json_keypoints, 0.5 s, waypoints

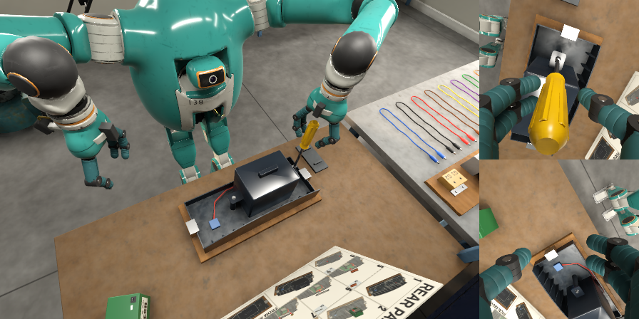R 367 -306 308, 0 0 -100, -86 51 0, 55, tips 0 -37 146, 12 35 147, -12 35 147. L 460 151 271, -1 -1 -100, 97 26 -1, 37, tips 0 27 145, 12 -26 146, -12 -27 146. Base. Camera 706 -221 742, -47 30 -83, 47 88 6
{"right": {"points": [367.0, -305.8, 428.3, 399.2, -325.3, 308.4, 334.5, -287.4, 308.3], "thumb": [0.0, -36.9, 145.6], "index": [11.5, 35.1, 146.8], "middle": [-11.5, 35.1, 146.8]}, "left": {"points": [461.6, 152.9, 391.4, 488.0, 158.6, 271.1, 433.0, 144.0, 271.8], "thumb": [0.0, 27.5, 145.3], "index": [11.5, -26.1, 146.4], "middle": [-11.5, -27.0, 146.5]}, "base": [0.0, 0.0, 0.000]}

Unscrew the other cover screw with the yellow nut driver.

{"right": {"points": [367.0, -305.9, 428.4, 399.5, -325.5, 308.4, 334.2, -287.3, 308.3], "thumb": [0.0, -36.8, 145.7], "index": [11.5, 35.5, 146.8], "middle": [-11.5, 35.5, 146.8]}, "left": {"points": [460.2, 148.8, 391.0, 485.2, 136.6, 270.8, 433.1, 161.5, 271.3], "thumb": [0.0, 27.5, 145.1], "index": [11.5, -26.7, 146.5], "middle": [-11.5, -27.4, 146.4]}}
